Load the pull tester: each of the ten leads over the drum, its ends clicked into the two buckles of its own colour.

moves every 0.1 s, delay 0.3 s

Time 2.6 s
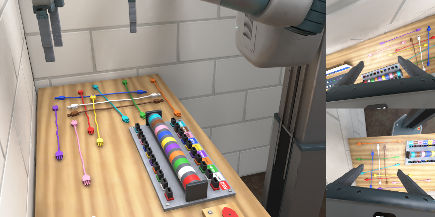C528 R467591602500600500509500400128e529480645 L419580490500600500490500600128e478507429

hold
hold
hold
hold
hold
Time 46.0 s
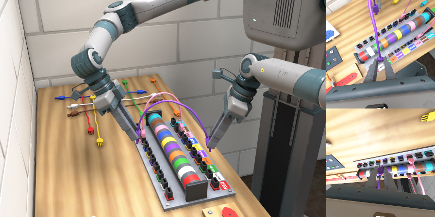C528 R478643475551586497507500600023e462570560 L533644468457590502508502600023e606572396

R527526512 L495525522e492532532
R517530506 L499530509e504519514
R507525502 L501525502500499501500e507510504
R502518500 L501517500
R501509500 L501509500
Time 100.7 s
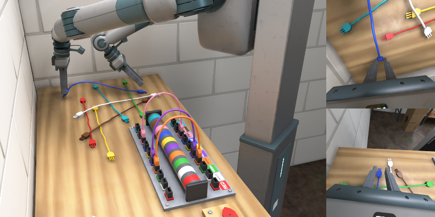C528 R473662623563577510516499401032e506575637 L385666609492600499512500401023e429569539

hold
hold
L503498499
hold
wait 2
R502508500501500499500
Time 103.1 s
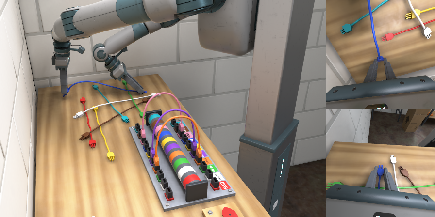C528 R473672624565575511517500401023e505582629 L385666609492600499512500401023e428569539

R503471486498502515500 L516479490501501492500
R504469481496502520500 L521477486501501490500
R505470476495502524500 L524477483501502487500
R505471473495503528500 L527478481501502486500e489493479
R504472469495503532500 L530478479502502484500e488494478
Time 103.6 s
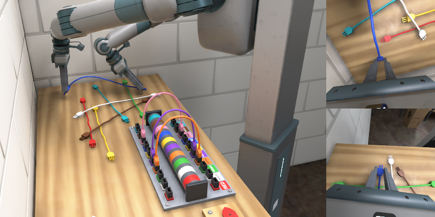C528 R473666621558581511517501401023e508576640 L387662608496600499512500401023e426567535

R504472466495504536500 L534477477501502482500
R504470462494504539500 L538475476501503480500
R504468460494504541500 L541472475501504478500
R504466461495505540500 L541470478501505479500
R504466465496505537500 L538468481501505481500
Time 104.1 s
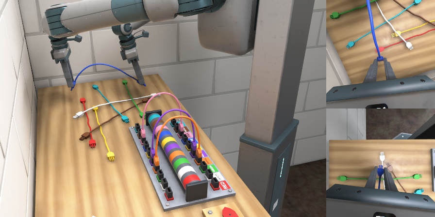C528 R474655611522597505513502401023e522568661 L397653601515599501509500400023e420563524

R502468471497505531500 L533470487500505484500
R501472479497505525500 L526474491500504487500
R501479486498504517500 L519481495500504491500
R501486492499503511500 L512487497
R501492495e500500500 L507492499
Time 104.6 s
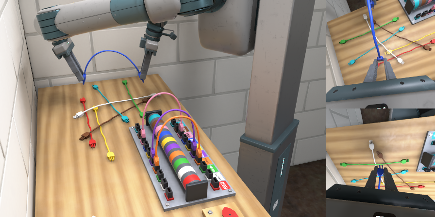C528 R476642597470595499506501400023e537571671 L412642593540592501503500400023e417563514

Re499498500
L502497500500500499500
hold
R501499500 L502499500
hold
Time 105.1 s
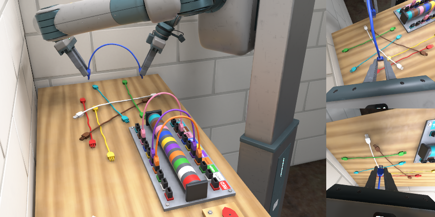C528 R476637593455589499502500400023e539574671 L417637592547588500500500400023e417563513

hold
hold
hold
L501500499
hold
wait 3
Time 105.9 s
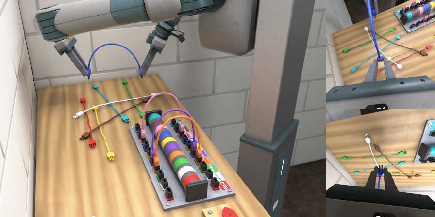C528 R476637593455589499502500400023e539573671 L417637592548588500500500400023e417563514

B496499503
B487497512
B475494523
L504496497 B462491535
B452488544
B444486552
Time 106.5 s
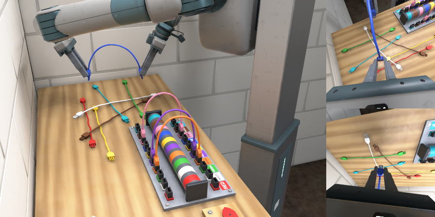C528 R476637591455589498503500400023e539573670 L418638589548588500501500400023e419563511

B439484557
B437483559
B438483558
B441485555
B447487550
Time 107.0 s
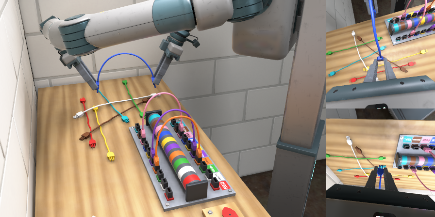C528 R492637564456589491520500402023e540573653 L435637553547588509518500402023e449563476

B456489542
L500500501499500500500 B467492531
L499500502 B479495519
hold
hold
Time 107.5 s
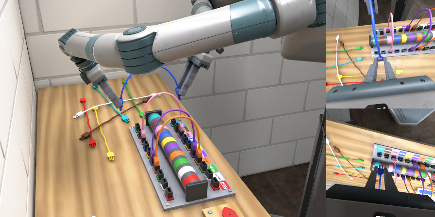C528 R515636539458589483538500407023e545573635 L461636517544588518536501407023e489563444

hold
hold
hold
hold
hold
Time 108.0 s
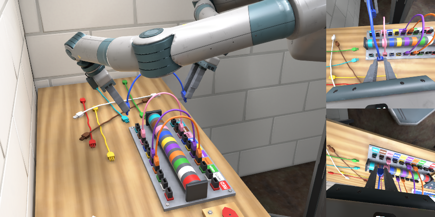C528 R518637536459589481541500409023e547573632 L465637512544588518539499408023e496563440

hold
hold
hold
hold
hold
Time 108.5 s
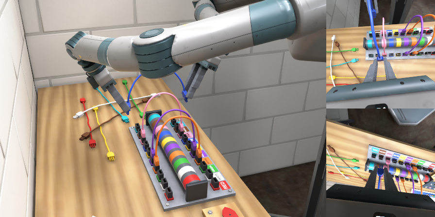C528 R519637535459589482541500409023e546573632 L466637511544588518539500408023e496563440

R503490495498502505500 L508489501501502498500
R505481487496505510500 L515480500502504495500
R511473466494508515500 L523472487503507493500
R515475447494510516500e477531436 L528474471504508491500
R511499439496509512500e480539428 L530500462503507493500
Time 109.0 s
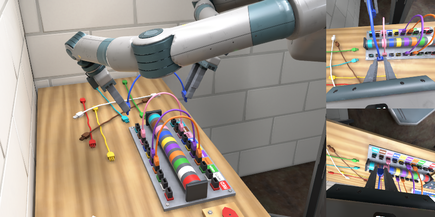C528 R519636535458589481541500409023e546574632 L466636511544588518539500408023e496562439

R502529443498507507500e490540437 L529530463502505494500
R493555461e505539463 L526556476
R488565479e514533485 L521565492
R490559494499500501500e516526499 L515559501
R494547500e515519504 L510547504
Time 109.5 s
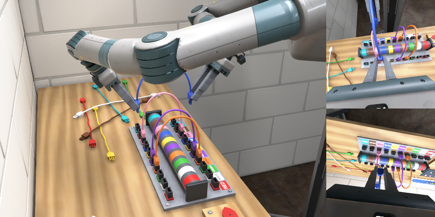C528 R523633517442579482530500405023e541586611 L476633502553583518531500405023e499563430

R498532501 L506531502
R500519500 L503518500
hold
hold
hold
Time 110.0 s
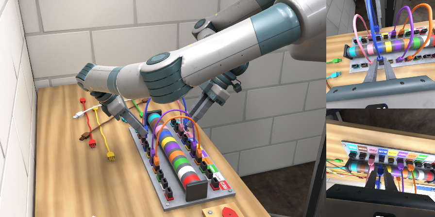C528 R519654512440578482529500404023e546597606 L482654500556581517529500404023e502574431

hold
hold
hold
hold
R501502501500499499500 L501500501500500502500
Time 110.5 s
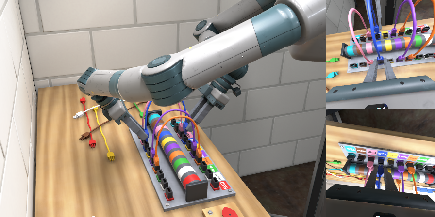C528 R519657511440578482529500404023e547598607 L482657500555582517530500404023e502576431

R500504503 L501502502499500503500
R500507503 L501505502
R501508502 L501507501
R501509501 L502509501
R501508501 L502508500
L502506500
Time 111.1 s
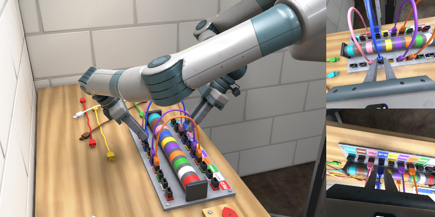C528 R519658512441579482530500404023e547598608 L482658500553583516529500404023e502576431

hold
R501502501501500499500
hold
hold
hold
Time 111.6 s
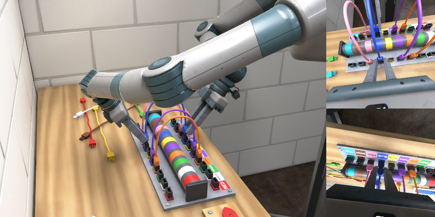C528 R519660512441579481530500405023e548599608 L482660500553583516530500404023e503577432

R502505501 L502505501
R502509502 L502509501
R502513502e502503500 L502512501
R502514502e502503500 L502512501
R501512502 L502511501
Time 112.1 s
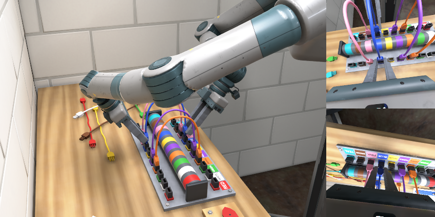C528 R519661512441579482530500405023e548599608 L482661500553583516529500404023e503577432

R501510501
R501503501 L502503501
R501499501 L502499501
L502498501
L502498501500500501500
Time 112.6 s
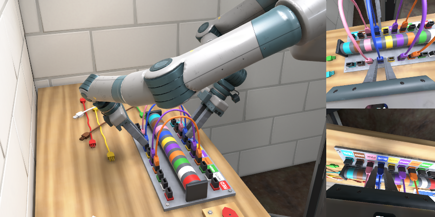C528 R519664512441578481530500405023e549600608 L482663500554583516529500404023e503579434

hold
hold
hold
hold
R502499502500500500510 L502498501500500500510
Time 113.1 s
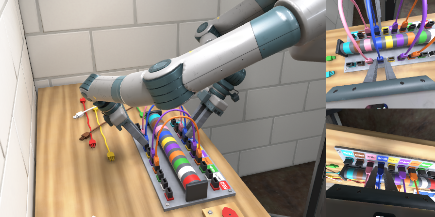C528 R518664512442579482530500405023e549600607 L482663500553583516529500404023e503579432

R502499502500500500509 L502498501500500500509
hold
hold
R505495501 L497496499
R512489503 L489489497e495492507
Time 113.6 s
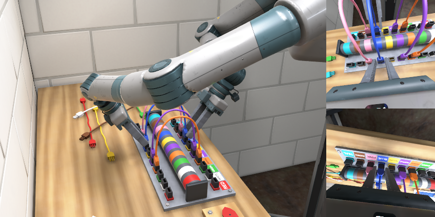C528 R519663512442579482530500405032e549600608 L482663500553583516529500404032e503579432

R523479511500499499500 L477479493500499501500e491484509
R534469522501497497500e499485522 L465468489500496501500
R532467537503492492500e497467540 L462467487498491504500
R520474552506486486500e496445558 L467473489497485507500
R505484557508483483500e497433564 L477482492496483509500
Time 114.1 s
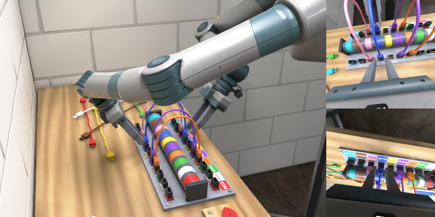C528 R523660514442580481531500405032e549600609 L477659499553583517530500405032e502576433

R497491552507484484500e499435555 L486490494496484508500
R495494538506487487500e500450539 L492494497497487507500
R497496525504492491500e500467523 L496497498
R498497513502495495500 L499498499499495503500
hold
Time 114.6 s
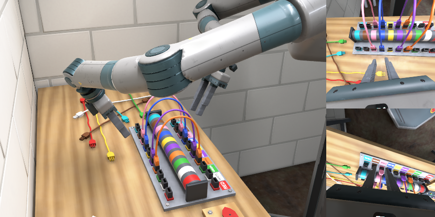C528 R528652533461590480548501412032e548581628 L466651495541588522548500412032e501569427

hold
hold
hold
hold
hold
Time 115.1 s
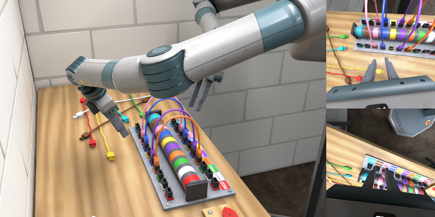C528 R526651537468592480553500415032e548573634 L465650494537590523553500415032e502568424

B506496497
B517489493
R500500503 B529482489
B537476486
L498501505 B541473483
B542473483
B538475484
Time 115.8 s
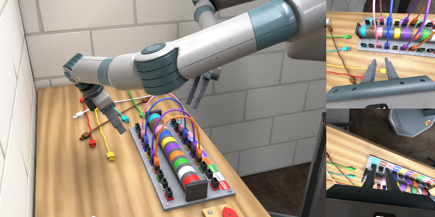C528 R523650544467592481551501414032e545573641 L460650502537590523551501414032e495568432

B530480487
B519488492
B508495497
hold
hold
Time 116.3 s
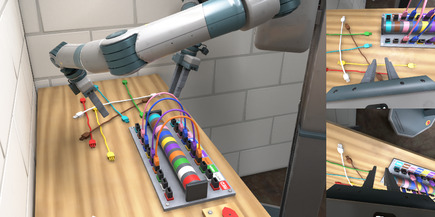C528 R508651570467592482546499411032e537573664 L443651531539590520546500411032e475567457

hold
hold
hold
hold
hold
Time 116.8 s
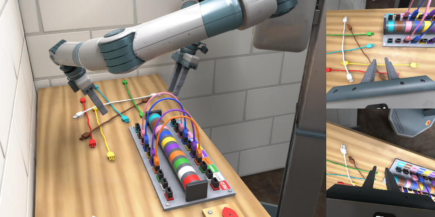C528 R507651571466592483546500411032e536573666 L442650533538590520546500411032e473568460

hold
hold
hold
hold
hold
